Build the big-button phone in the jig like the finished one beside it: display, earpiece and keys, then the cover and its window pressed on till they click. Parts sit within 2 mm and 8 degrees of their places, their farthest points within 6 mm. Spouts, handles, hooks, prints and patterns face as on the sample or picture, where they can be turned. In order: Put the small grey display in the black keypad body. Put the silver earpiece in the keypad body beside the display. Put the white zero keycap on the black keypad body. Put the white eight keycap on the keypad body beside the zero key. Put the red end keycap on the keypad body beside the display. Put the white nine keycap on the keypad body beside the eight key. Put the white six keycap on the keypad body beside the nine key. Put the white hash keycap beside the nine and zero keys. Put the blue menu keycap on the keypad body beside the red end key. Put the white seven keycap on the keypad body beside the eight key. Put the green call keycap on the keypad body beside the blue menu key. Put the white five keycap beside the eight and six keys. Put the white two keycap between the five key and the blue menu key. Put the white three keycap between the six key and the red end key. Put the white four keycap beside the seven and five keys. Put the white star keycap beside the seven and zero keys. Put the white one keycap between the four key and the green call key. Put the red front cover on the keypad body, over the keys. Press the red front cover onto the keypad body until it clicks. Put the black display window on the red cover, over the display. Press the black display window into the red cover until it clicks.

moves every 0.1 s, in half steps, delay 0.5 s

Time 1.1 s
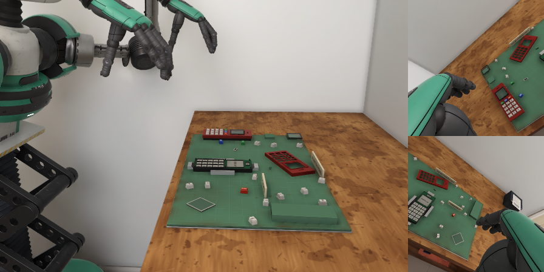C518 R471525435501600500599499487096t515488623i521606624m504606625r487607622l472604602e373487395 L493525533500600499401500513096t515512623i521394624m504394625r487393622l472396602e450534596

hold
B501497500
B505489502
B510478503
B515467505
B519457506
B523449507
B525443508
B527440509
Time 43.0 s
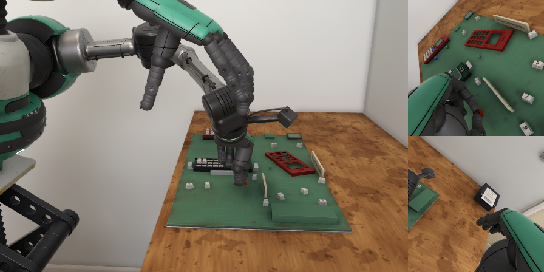C518 R499526371501600500600499494096t515488623i521606624m504606625r487607622l472604602e404487325 L521582439500600500472500404000t518465606i519445608m507456567r490459560l479460554e475517487

L483498550503572495500e474476602
L482502552503570495500e466482608
L484500549503566495500e459488604
L481500545501562494500e452496600
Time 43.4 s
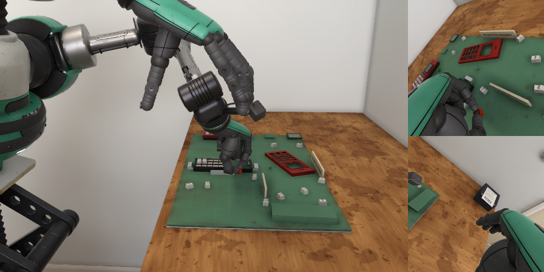C518 R499525371501600500600499494096t515488623i521606624m504606625r487607622l472604602e404487325 L518580448504600503432505427000t518465606i519445608m507456566r490459560l479460554e474510503

L484502537501554494500
L487506532500546496500
L491508525499534497500
L496506518499522497500
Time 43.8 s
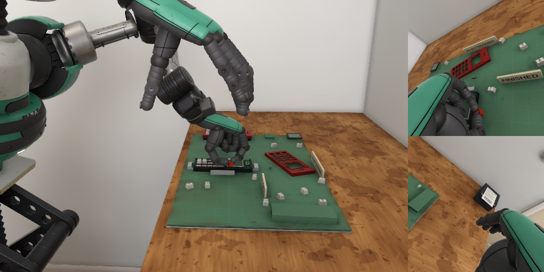C518 R499526372501600500600499494096t515488623i521606624m504606625r487607622l472604602e404487325 L516580458509600503407510463000t518465606i519445608m507456566r490459560l479460554e467506525

L497504508498512499500
hold
L500500500500500500500
hold
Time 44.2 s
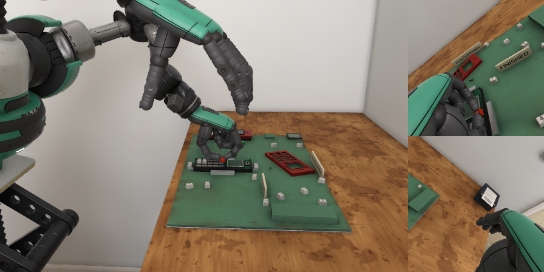C518 R499526372501600500600499494096t515488623i521606624m504606625r487607622l472604602e404486325 L513581465514599499401514498000t518465606i519445608m507456566r490459560l479460554e458508541

hold
L499502502501500498500
L499504502500500496500
L499508502
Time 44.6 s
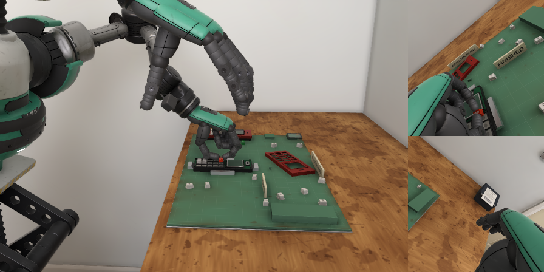C518 R499525372501600500600499494096t515488623i521606624m504606625r487607622l472604602e404486325 L513582466514599498401514502000t518465606i519445608m507456566r490459560l479460554e456509544

L499512502501500498500
L499512502
L500508500
L500506500
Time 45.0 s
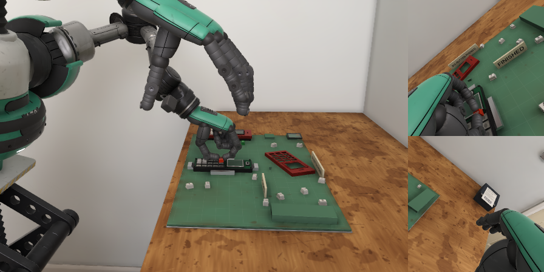C518 R499525372501600500600499494096t515488623i521606624m504606625r487607622l472604602e404486325 L513583466516599499401516502000t518465606i519445608m507456566r490459560l479460554e456509544

hold
hold
L500500500t500498499i500503498l500500499
Lt500499500i500501500l500500499
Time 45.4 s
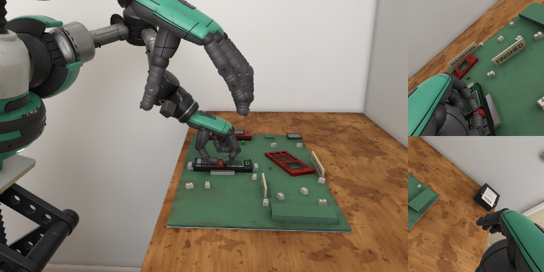C518 R499526372501600500600499494096t515488623i521606624m504606625r487607622l472604602e404486325 L513585466516599499401516502000t518465606i519445608m507456566r490459560l479460554e457510543

Lt500501500i500499500l500500501
Li500498500l500500501
Lt500503500i500498500
Lt500503500i500497500
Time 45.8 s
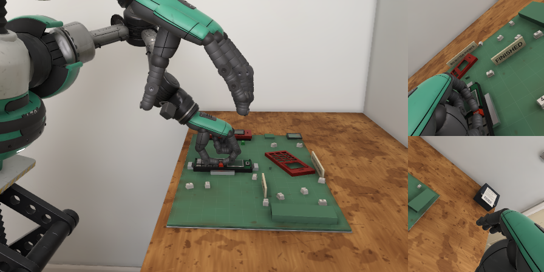C518 R499525372501600500600499494096t515488623i521606624m504606625r487607622l472604602e404486325 L513585466516599499401516502000t518465606i519445608m507456566r490459559l479460554e457510543

Li500495500m500500502r500500502l500500501
Lt500501500m500500504r500501503l500500502
Lr500500502
L498496499r500500502
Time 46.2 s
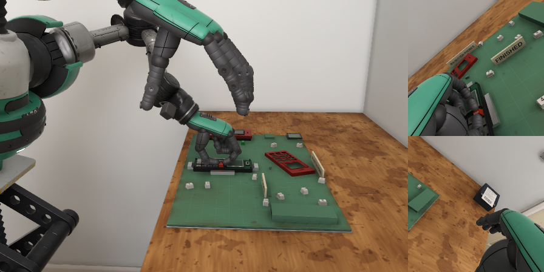C518 R499526372501600500600499494096t515488623i521606624m504606625r487607622l472604602e404486325 L513585466516599499401516502002t518467606i519443609m507456566r490459559l478460554e457510543

L498494499r500500501l501501501
L500494500t500499500i500501499m500500501r500500502
Lm500500503r500500502l501501502
Lr500500502
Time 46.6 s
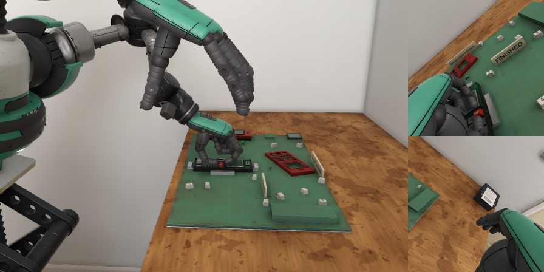C518 R499525372501600500600499494096t515488623i521606624m504606625r487607622l472604602e404486325 L513585466516599499401516502006t518468606i519438609m507456570r490459562l478460556e457510543

Li499500500m500500503r500500502l500500502
hold
L499492502e497490501
L500484500
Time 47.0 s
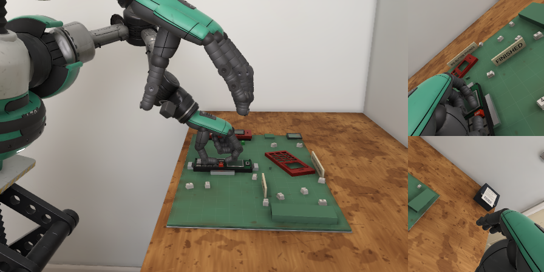C518 R499525372501600500600499494096t515488623i521606624m504606625r487607622l472604602e404486325 L513584466516599499401516502005t518467606i519439608m507456572r490459564l479461558e457510543

L504476490500502500500
L509472478501502503500t500502500i500498500
L519474462500502504500
L525478449501504506500
L530490436500504507500e535482440
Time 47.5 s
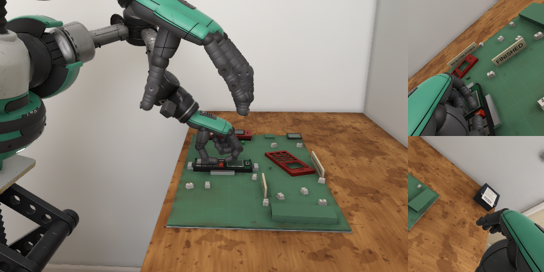C518 R499526372501600500600499494096t515488623i521606624m504606625r487607622l472604602e404487325 L513583466516599499401516502004t518467606i518439608m507457574r490459566l479461559e457509543

L535496425500506507500
L539498418500506507500
L540502417501506510500
L539506418501506510500
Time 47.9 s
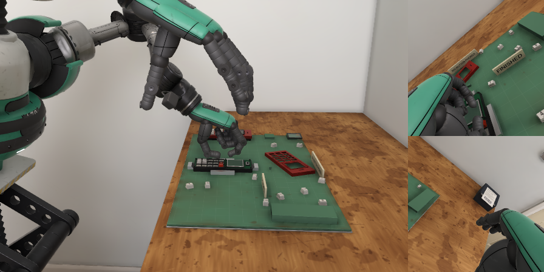C518 R499525372501600500600499494096t515488623i521606624m504606625r487607622l472604602e404487325 L515578460514599499401514503007t518468606i518437608m507456574r490459566l479461559e460506538

L537514422500506507500e528512421
L532522430500506507500
L527528441
L520526456501502503500
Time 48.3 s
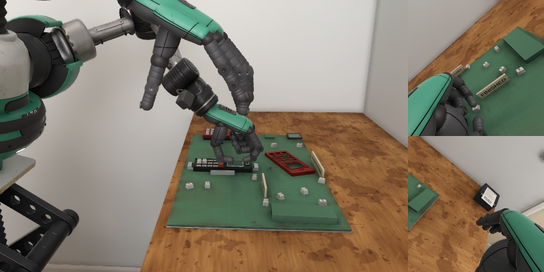C518 R499526372501600500600499494096t515488623i521606624m504606625r487607622l472604602e404486325 L523578445508600499401508507007t518469606i518437608m507456574r490459566l479461559e468505522

L515520472499502502500
L507510488
hold
L500498500
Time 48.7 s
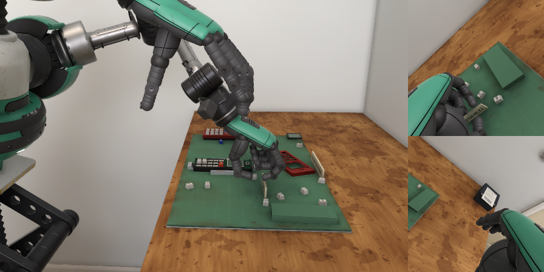C518 R499526371501600500600499494096t515488623i521606624m504606625r487607622l472604602e404487325 L531582428501600500401501512007t518469606i518437608m507456574r490459566l479461559e474509507

L500498500
hold
L497504501
L499510502
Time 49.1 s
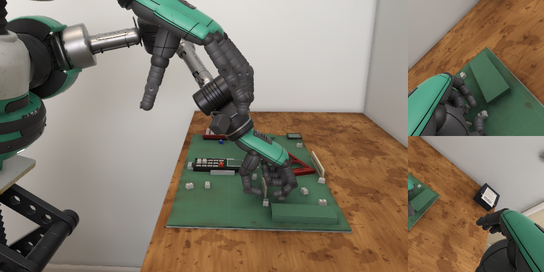C518 R499525372501600500600499494096t515488623i521606624m504606625r487607622l472604602e404487325 L533585424500600499401500513007t518469606i518437608m507456574r490459566l479461559e475512503

L499512502
L500510500
L498508499
hold
L500502500
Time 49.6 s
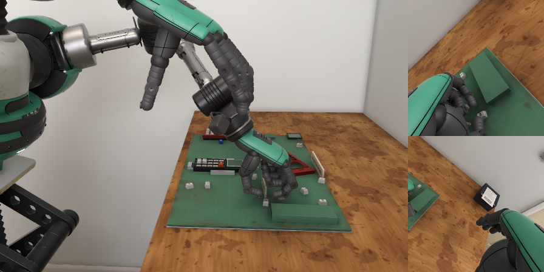C518 R499526371501600500600499494096t515488623i521606624m504606625r487607622l472604602e404487325 L533585424500600499401500513007t518469606i518437608m507456574r490459566l479461559e475512503

Lt499497500i500503500
Lt499495500i500505500
Lt500496500i501505500
Li501505500
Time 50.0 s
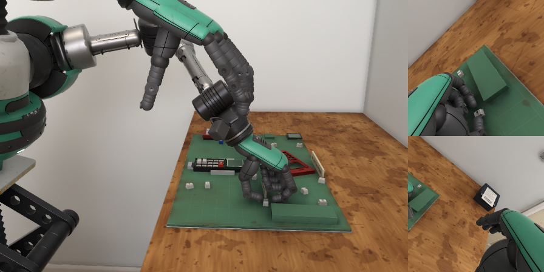C518 R499526371501600500600499494096t515488623i521606624m504606625r487607622l472604602e404487325 L533587424500600499401500513007t518469606i518437608m507456574r490459566l479461559e475513502

Lt500499500i500505500
Lt500499500i500505500
Lt500502499i500501499
Lt501499498i501502497m500500498r500500498l500500499
